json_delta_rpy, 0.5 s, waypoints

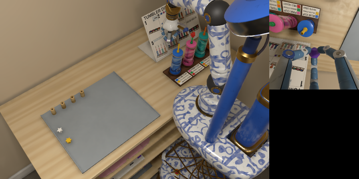R 444 -65 1110, 1 1 -100, 35 94 1, 19, tips 0 -17 146, 16 9 146, -16 9 146. Base. Camera -294 767 2084, 48 -38 -79, -64 -77 -2

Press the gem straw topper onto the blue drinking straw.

{"arm": {"position": {"x": -16.8, "y": -195.6, "z": 38.0}, "rotation": {"roll": -0.5, "pitch": 0.1, "yaw": -4.7}, "grip": 0.04, "thumb": {"thumb_x": 0.0, "thumb_y": 21.9, "thumb_z": -12.2}, "index": {"index_x": -27.2, "index_y": -15.9, "index_z": -19.2}, "middle": {"middle_x": 26.3, "middle_y": -15.6, "middle_z": -18.2}}}
